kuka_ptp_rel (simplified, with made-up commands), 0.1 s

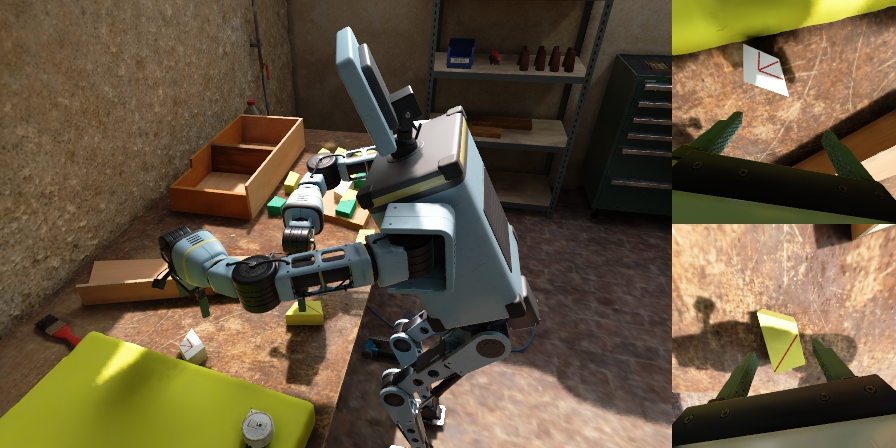R joints 108 -9 -100 87 -99 82 82, 376 131 86, 0 0 -100, 27 -96 0, 75. L joints 111 29 -88 59 85 -85 90, 650 261 130, 0 1 -100, 87 -50 0, 110. Torso joints 391. Base. Camera 5 1037 1007, 23 -79 -56, -97 -25 -3

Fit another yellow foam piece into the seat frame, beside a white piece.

R: PTP_REL {A1 0.00, A2 -0.06, A3 0.00, A4 0.10, A5 -0.02, A6 0.02, A7 0.15}
L: PTP_REL {A1 0.00, A2 0.03, A3 0.00, A4 0.06, A5 0.00, A6 0.00, A7 0.03}
